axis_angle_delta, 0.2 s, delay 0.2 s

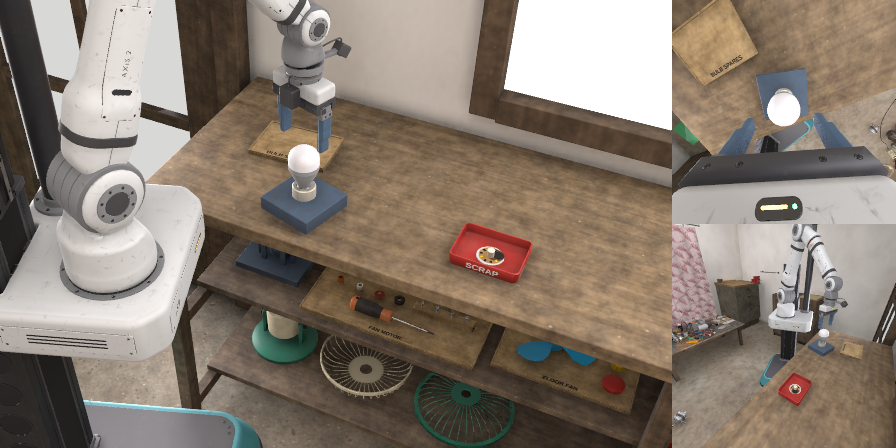R 337 303 171, 0 0 -100, 78 -63 0, 85. Base. Camera 486 -969 1051, -5 76 -65, 100 8 2

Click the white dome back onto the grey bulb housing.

position: 0.0 0.0 4.1; rotation: -0.67 0.63 0.39 0.1
base: 0.0 0.0 0.0
